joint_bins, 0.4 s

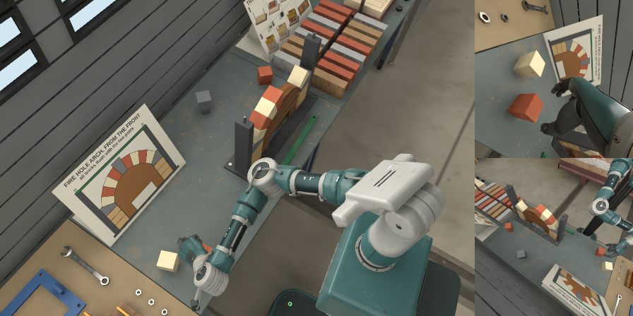R joints 57 7 -96 92 15 -111 72, 475 28 121, 1 -57 -82, 100 0 1, 71, tips 15 4 124, 24 89 125, 6 90 126, -10 40 66, -22 39 59. Torso joints 883. Base. Camera 194 341 1369, 22 -46 -86, -90 -44 1

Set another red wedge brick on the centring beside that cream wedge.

127 126 128 126 128 128 128 188 128 128 128 128 128 128 128 128 128 128 128 128 128 128 128 128 128 128 128
